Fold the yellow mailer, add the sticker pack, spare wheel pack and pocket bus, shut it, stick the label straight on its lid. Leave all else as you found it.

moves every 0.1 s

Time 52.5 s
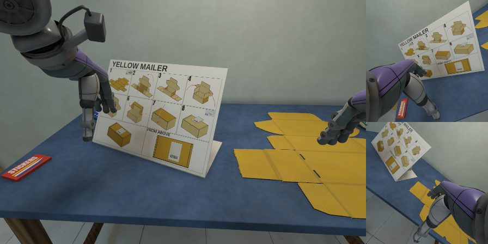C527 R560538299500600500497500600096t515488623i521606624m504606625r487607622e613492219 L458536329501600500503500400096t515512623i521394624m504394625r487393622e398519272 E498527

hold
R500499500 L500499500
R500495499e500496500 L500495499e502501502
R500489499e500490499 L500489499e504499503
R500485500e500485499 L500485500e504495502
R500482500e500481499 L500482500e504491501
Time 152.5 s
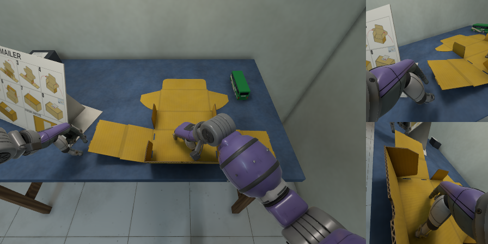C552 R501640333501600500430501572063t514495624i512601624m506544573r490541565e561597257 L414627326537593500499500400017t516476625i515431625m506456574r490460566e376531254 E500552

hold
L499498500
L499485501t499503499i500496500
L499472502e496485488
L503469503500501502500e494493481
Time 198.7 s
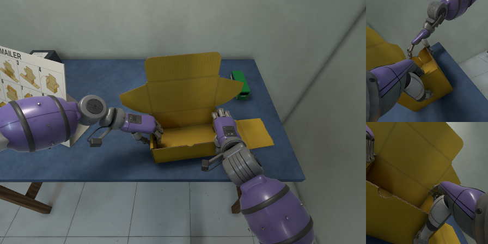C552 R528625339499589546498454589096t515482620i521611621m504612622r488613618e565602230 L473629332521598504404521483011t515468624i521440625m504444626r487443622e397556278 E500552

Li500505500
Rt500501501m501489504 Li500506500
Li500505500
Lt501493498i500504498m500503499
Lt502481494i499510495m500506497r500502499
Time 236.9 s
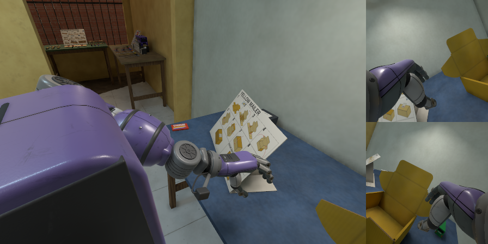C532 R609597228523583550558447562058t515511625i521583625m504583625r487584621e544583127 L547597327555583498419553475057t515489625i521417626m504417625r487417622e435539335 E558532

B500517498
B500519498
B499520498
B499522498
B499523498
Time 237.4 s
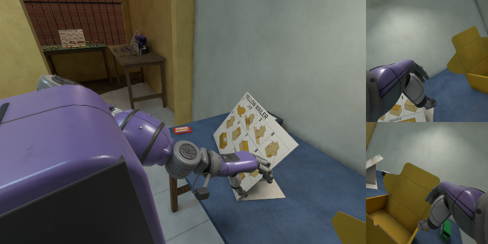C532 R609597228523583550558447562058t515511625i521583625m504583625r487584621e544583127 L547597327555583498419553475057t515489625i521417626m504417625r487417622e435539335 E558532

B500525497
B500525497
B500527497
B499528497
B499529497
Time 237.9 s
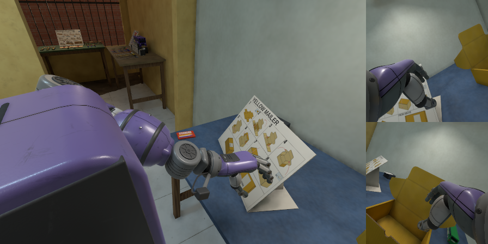C532 R609597228523583550558447562058t515511625i521583625m504583625r487584621e544583126 L547597327555583498419553475057t515489625i521417626m504417625r487417622e435539334 E558532

B499530497
B500531497
B500532496
B499533496
B499535496
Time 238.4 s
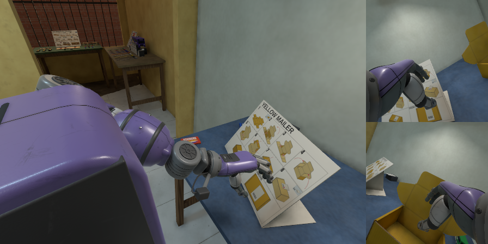C532 R609597228523583550558447562058t515511625i521583625m504583625r487584621e544583126 L547597327555583498419553475057t515489625i521417626m504417625r487417622e435539334 E558532

B499535497
B499536496
B500536496
B500537496
B499538496
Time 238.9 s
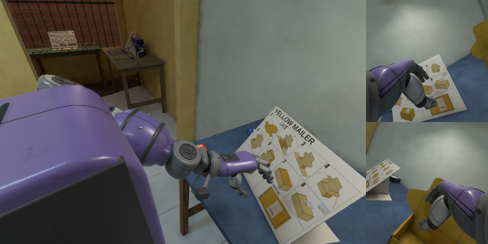C532 R609597228523583550558447562058t515511625i521583625m504583625r487584621e543583128 L547597327555583498419553475057t515489625i521417626m504417625r487417622e434539336 E558532

B499538496
B499540496
B499540496
B499540495
B500540495
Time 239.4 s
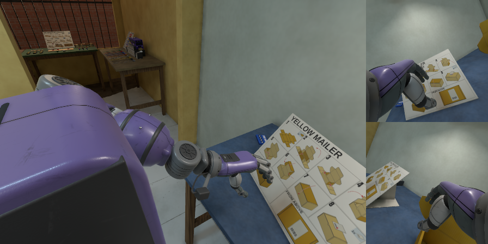C532 R609597228523583550558447562058t515511625i521583625m504583625r487584621e545583126 L547597327555583498419553475057t515489625i521417626m504417625r487417622e435539333 E558532

B500540496
B499540496
R500500500 B499541496
B499542495
B499541495
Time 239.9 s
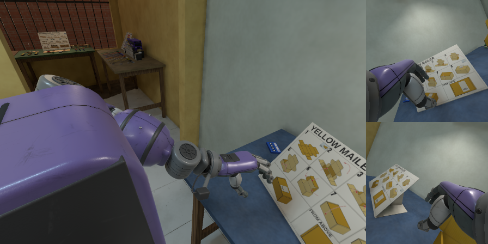C532 R609596228523583550558447562058t515511625i521583625m504583625r487584621e545583126 L547597327555583498419553475057t515489625i521417626m504417625r487417622e435539333 E558532

B499540496
B499540496
B499540496
B499541496
B500540496
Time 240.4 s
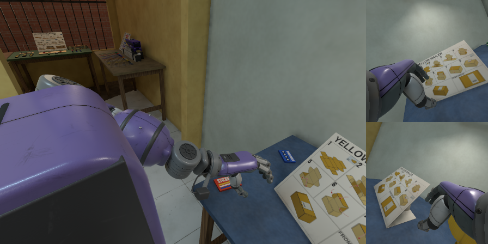C532 R609597228523583550558447562058t515511625i521583625m504583625r487584621e545583126 L547597327555583498419553475057t515489625i521417626m504417625r487417622e435539333 E558532

B500540495
B499538495
B499538496
B499538496
B499537496
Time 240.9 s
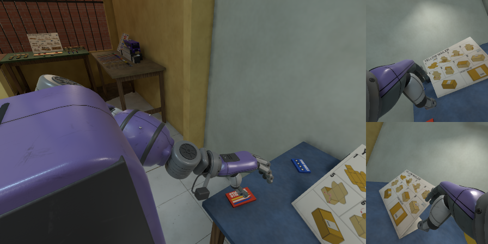C532 R609597228523583550558447562058t515511625i521583625m504583625r487584621e545583126 L547597327555583498419553475057t515489625i521417626m504417625r487417622e435539334 E558532

B499537496
B500536496
B500534496
B499534497
B499533497
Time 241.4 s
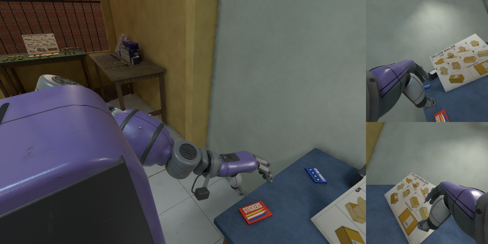C532 R609597228523583550558447562058t515511625i521583625m504583625r487584621e544583126 L547597327555583498419553475057t515489625i521417626m504417625r487417622e435539334 E558532

B499532496
B500532496
B500530497
B499529497
B499527497
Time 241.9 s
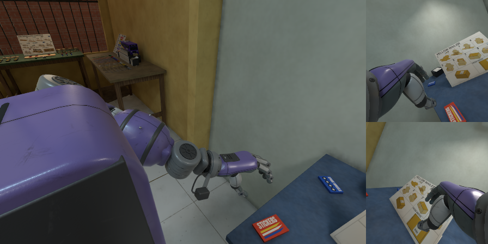C532 R609597228523583550558447562058t515511625i521583625m504583625r487584621e544583126 L547597327555583498419553475057t515489625i521417626m504417625r487417622e435539334 E558532

B499526497
B500525497
B500525498
B500523498
B499521498
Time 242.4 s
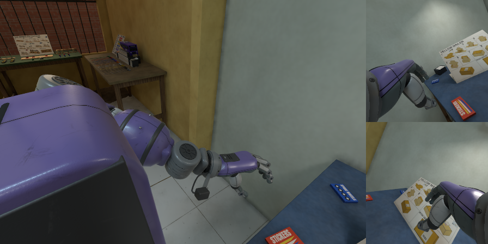C532 R609596228523583550558447562058t515511625i521583625m504583625r487584621e544583126 L547597327555583498419553475057t515489625i521417626m504417625r487417622e435539334 E558532

B499519498
B500519498
B500517498
B500515498
B499514498
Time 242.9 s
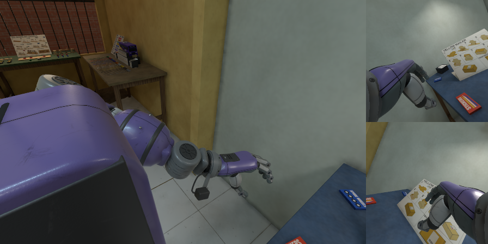C532 R609597228523583550558447562058t515511625i521583625m504583625r487584621e544583127 L547597327555583498419553475057t515489625i521417626m504417625r487417622e435539335 E558532

B499513499
B500511499
B500509499
B500508499
B500506499
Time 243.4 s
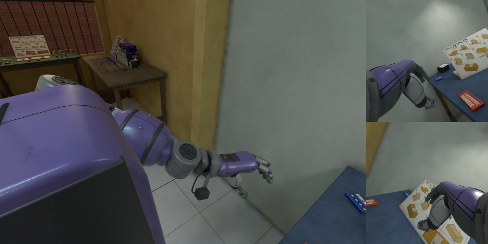C532 R609597228523583550558447562058t515511625i521583625m504583625r487584621e543583127 L547597327555583498419553475057t515489625i521417626m504417625r487417622e434539335 E558532

B500504499
B500503500
hold
B500502499
B500504497
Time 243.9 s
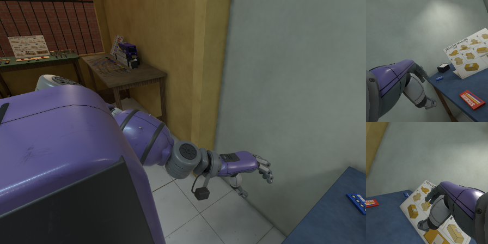C532 R609597228523583550558447562058t515511625i521583625m504583625r487584621e543583128 L547597327555583498419553475057t515489625i521417626m504417625r487417622e434539335 E558532

B501507495
B501511492
B502514489
B502517487
B502520485
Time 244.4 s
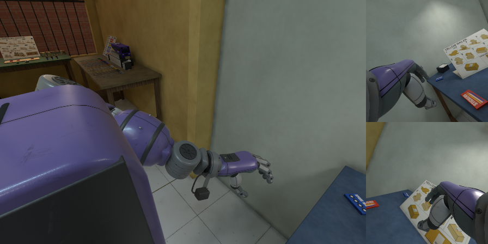C532 R609597228523583550558447562058t515511625i521583625m504583625r487584621e544583127 L547597327555583498419553475057t515489625i521417626m504417625r487417622e434539334 E558532

B503523483
B503525482
B504528479
B504530477
B504532476
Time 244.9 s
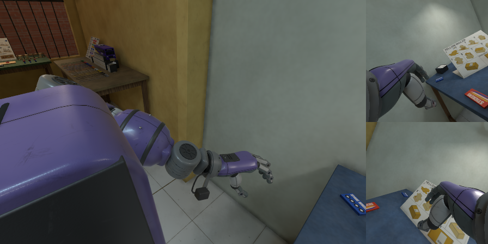C532 R609597228523583550558447562058t515511625i521583625m504583625r487584621e545583126 L547597327555583498419553475057t515489625i521417626m504417625r487417622e434539333 E558532

B504534475
B505535474
B505536473
B505537472
B505538471
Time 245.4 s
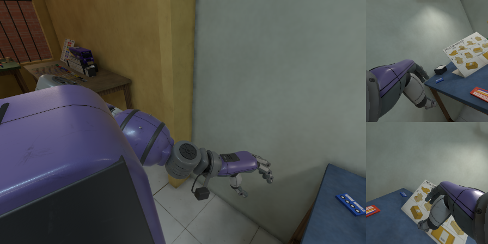C532 R609597228523583550558447562058t515511625i521583625m504583625r487584621e545583126 L547597327555583499419553475057t515489625i521417626m504417625r487417622e434539333 E558532

B506539470
B506539471
B505539471
B505538471
B505538471
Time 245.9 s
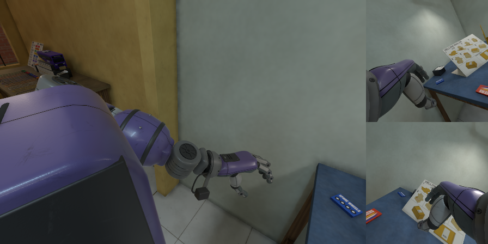C532 R609597228523583550558447562058t515511625i521583625m504583625r487584621e545583126 L547597327555583498419553475057t515489625i521417626m504417625r487417622e434539333 E558532

B505537473
B505535474
B504532475
B504531476
B504529478
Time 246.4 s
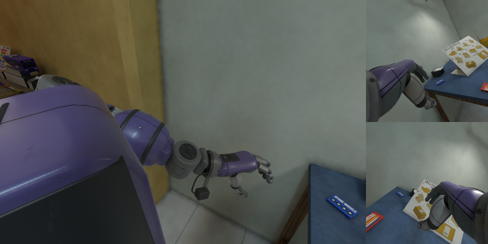C532 R609597228523583550558447562058t515511625i521583625m504583625r487584621e545583127 L547597327555583498419553475057t515489625i521417626m504417625r487417622e434539334 E558532

B504528479
B503526481
B503523483
B502520485
B502516488
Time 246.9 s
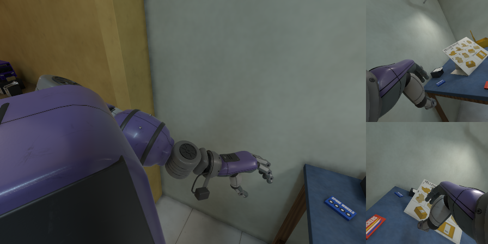C532 R609596228523583550558447562058t515511625i521583625m504583625r487584621e544583127 L547597327555583498419553475057t515489625i521417626m504417625r487417622e434539334 E558532

B502513490
B501510492
B501507495
hold
B501502498
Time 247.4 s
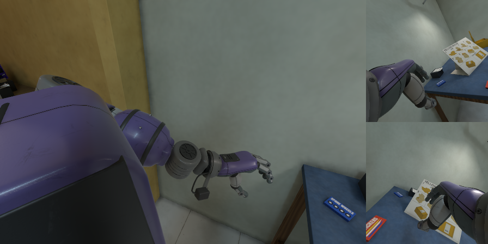C532 R609596228523583550558447562058t515511625i521583625m504583625r487584621e543583127 L547597327555583498419553475057t515489625i521417626m504417625r487417622e434539335 E558532

B503504496
B506509492
B509514487
B513518483
B516522480
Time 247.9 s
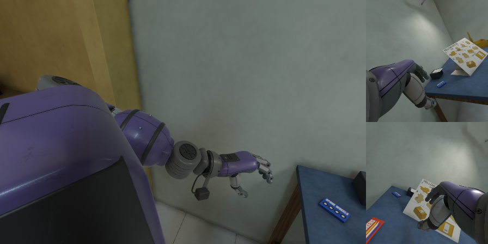C532 R609596228523583550558447562058t515511625i521583625m504583625r487584621e544583127 L547597327555583498419553475057t515489625i521417626m504417625r487417622e433539334 E558532

B519525477
B521528473
B523531470
B525533469
B526535467
